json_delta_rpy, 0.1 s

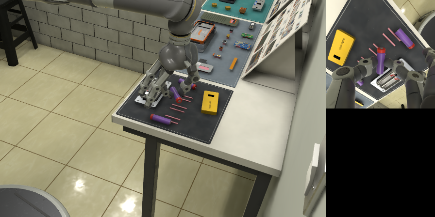R 503 -422 71, 3 -3 -100, -79 62 -4, 11, tips 0 -18 175, 30 99 174, 0 16 177, -30 101 174. Camera -306 -854 751, 67 39 -63, 55 -83 7

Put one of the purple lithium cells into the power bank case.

{"arm": {"position": {"x": 6.1, "y": 13.4, "z": 1.5}, "rotation": {"roll": -0.2, "pitch": -0.1, "yaw": -6.0}, "grip": 0.00}}
